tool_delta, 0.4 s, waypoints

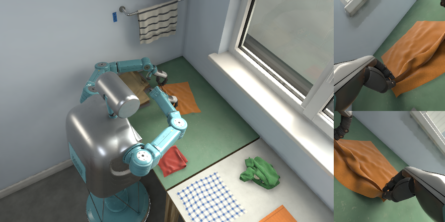R 70 1364 1120, 0 100 0, 92 0 39, 0, tips 15 37 126, 23 50 126, 4 51 126. L 8 1380 1351, 0 100 0, -97 0 -24, 0, tips 15 -40 123, 21 -54 125, 4 -53 124. Base. Camera 2218, 3 78 62, 100 -3 0

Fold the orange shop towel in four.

R500500500t501518494i497489495m500494497 L503500485500500500500t501495498i500504499m500500500 B500500500
